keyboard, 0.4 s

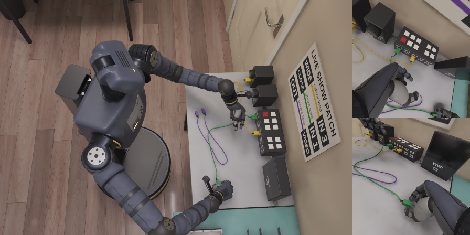R 252 1503 268, -13 93 35, 94 0 34, 12, tips 15 28 124, 15 65 125, 7 44 74, -10 40 66, -21 39 60. L 337 1373 512, 1 54 -84, -64 -65 -42, 19, tips 15 -23 124, 16 -70 125, 6 -44 74, -10 -40 66, -21 -39 59. Base. Camera 2322, 3 93 38, 100 -3 0

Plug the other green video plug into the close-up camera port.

R> f1 x7 thumb 0 5 0 index 0 -4 0
